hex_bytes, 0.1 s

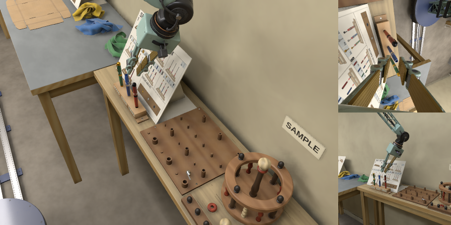R -127 677 904, -45 86 26, -89 -40 -23, 26. Camera 869, 0 71 71, 100 0 0

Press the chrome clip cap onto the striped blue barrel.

8CE78F7988658259FCDA4
